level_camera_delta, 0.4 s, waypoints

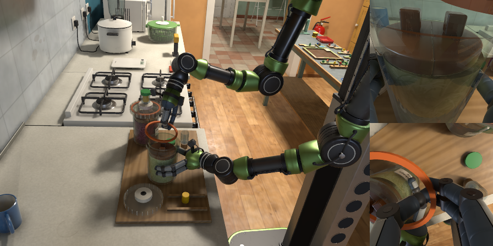R -33 614 969, -12 99 -4, 34 8 94, 0, tips 0 -1 142, 12 0 144, -12 0 144. L -41 691 862, -99 16 7, 7 0 100, 98, tips 0 57 145, 12 -58 147, -12 -58 146. Base. Camera 774, 3 53 85, 100 -6 0

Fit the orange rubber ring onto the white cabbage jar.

R503499503500504500500t500522485i500482489m500482489 L500500499500499500486t500465497i500527500m500530500 B500500500
